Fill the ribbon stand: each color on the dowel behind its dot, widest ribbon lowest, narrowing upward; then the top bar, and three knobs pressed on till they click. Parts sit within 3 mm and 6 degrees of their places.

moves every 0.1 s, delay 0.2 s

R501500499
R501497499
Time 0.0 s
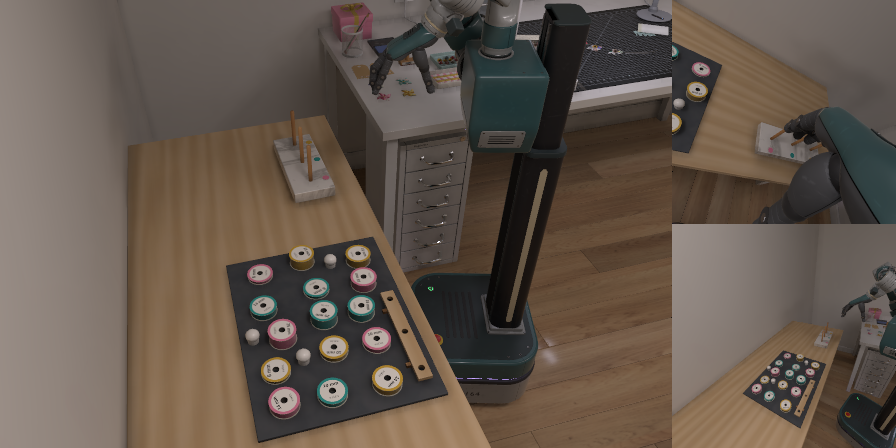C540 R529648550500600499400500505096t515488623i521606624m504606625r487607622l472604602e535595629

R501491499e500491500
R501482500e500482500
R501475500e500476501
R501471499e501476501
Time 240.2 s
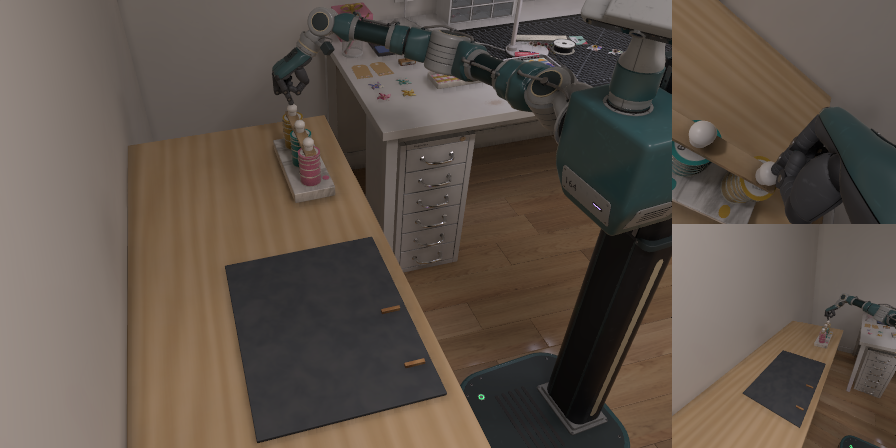C540 R462688617498600500404498473000t521544580i518546624m506544574r490540566l478539560e560651598

R510478495503500501500
R519460490505500505500i499505501
R531456481506500508500i499503501e554453523
R539467475507500510500i500502501e560447519
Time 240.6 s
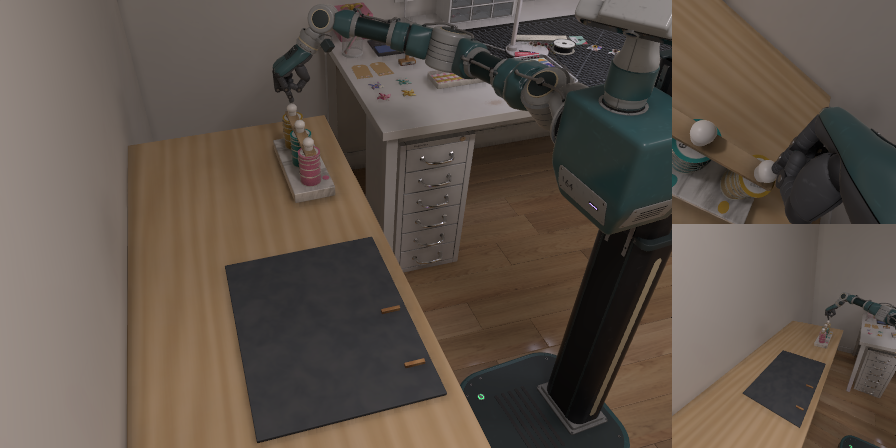C540 R464682617497600504404499472000t521544580i517547624m506544574r490540566l478539560e567645603

R544480472507500512500i500501500
R546486470508500514500i500499500
R543492472507500513500
R534495477505500510500i500499500
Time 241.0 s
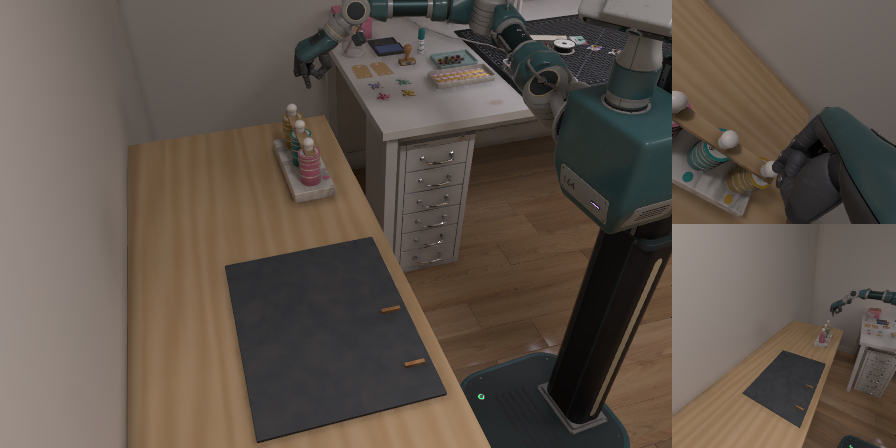C540 R480672607482597515405487472000t521544580i517549625m506544574r490540566l478539560e593624608

R520498486503500506500
R508500493
hold
hold
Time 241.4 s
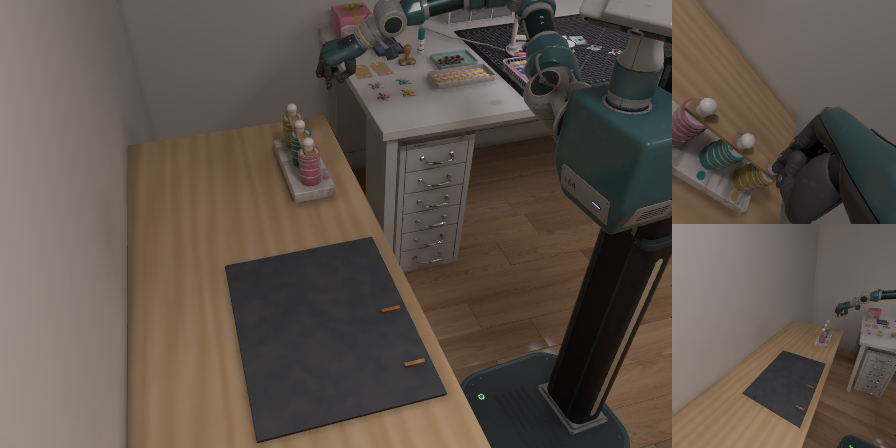C540 R489670601472594520407479471000t521544580i517548625m506544574r490540566l478539560e605615606

hold
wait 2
Rt500500503i500504501m500500501
Rt499497519i499519504m499501513r500499506l500499502
Rt496479539i498538503m498514534r499503528l501497516
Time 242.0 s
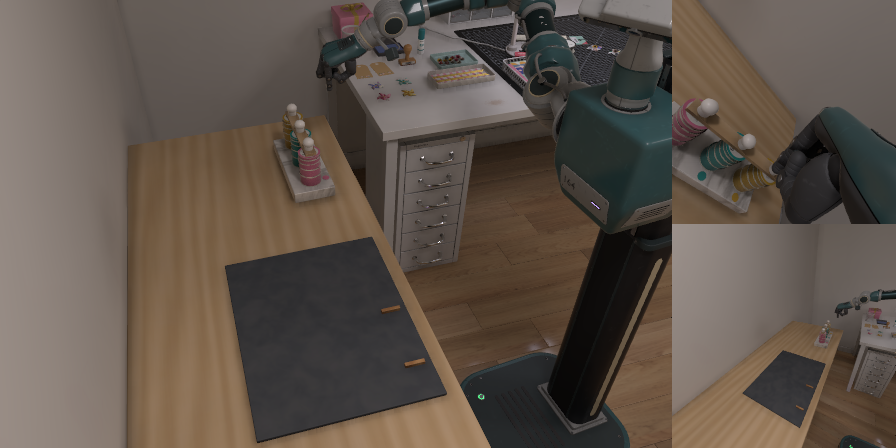C540 R489670601473594520407479471000t521544581i517548625m506544575r490540566l478539560e604615606

Rt495456540i502547501m498544547r498531552l498513540
Rt495448524i501541497m499554536r498559548l495547545
Rt498465506i504526495m500544516r499557526l493562527
Rt499481498i503513497m500526502r500533506l495552503
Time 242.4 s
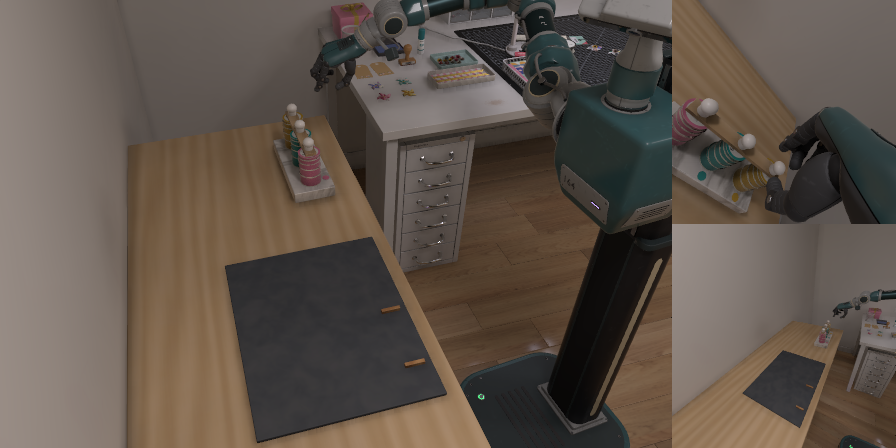C540 R489670601473594520407479471065t516506625i518593628m504580623r488566618l476550600e604615606

Rr500516498l499524494
Rm500506500r500509498l501509496
Rl501504498
Rm500501500
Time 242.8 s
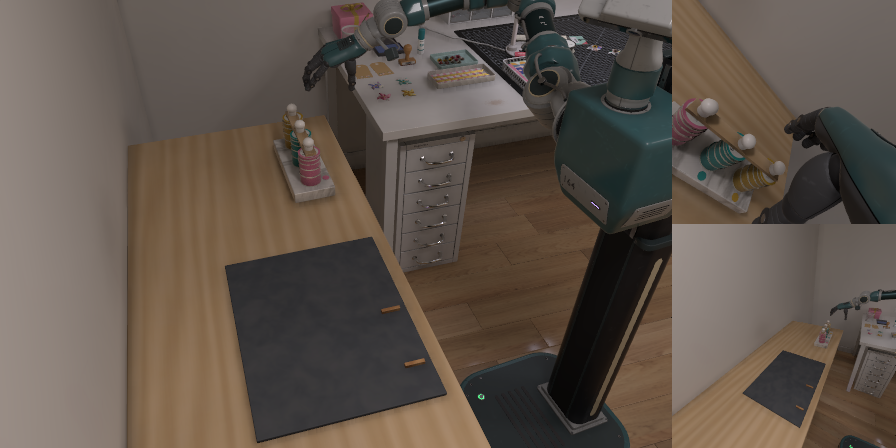C540 R489670601473594520407479471096t515488623i521606624m504605625r488604622l472602604e604615606

hold
hold
hold
hold
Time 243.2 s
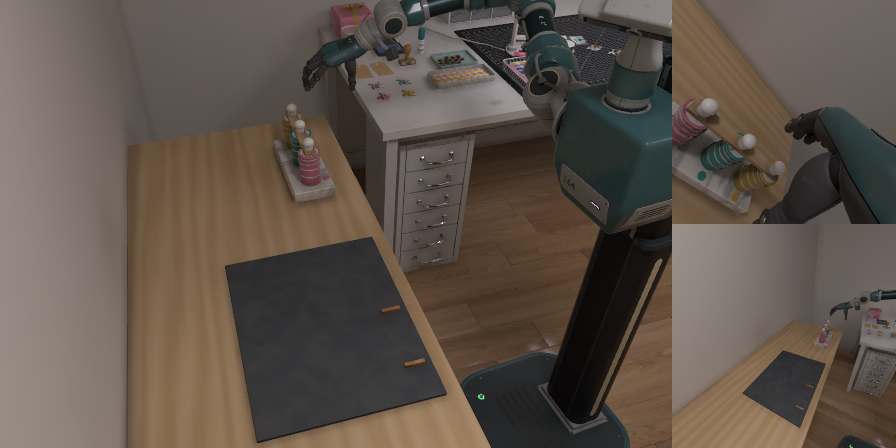C540 R489670601473594520407479471096t515488623i521606624m504606626r488606621l472604602e604615606

hold
hold
hold
hold
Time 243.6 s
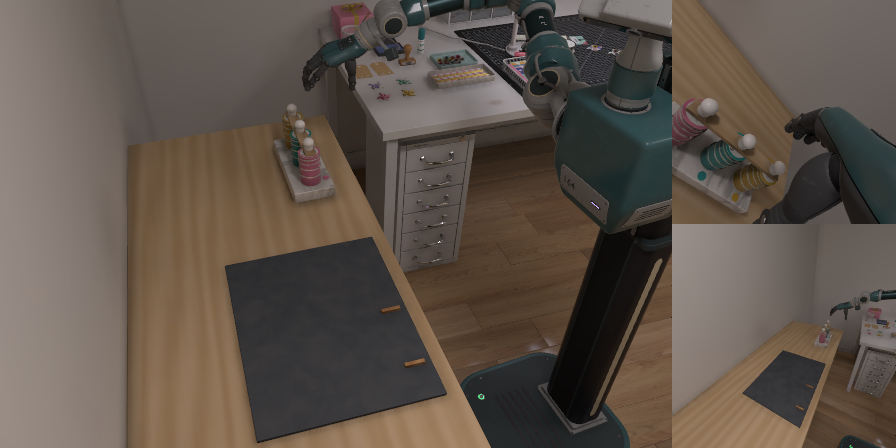C540 R489670601473594520407479471096t515488623i521606624m504606626r488606621l472604602e604615606

hold
hold
hold
hold
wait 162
done
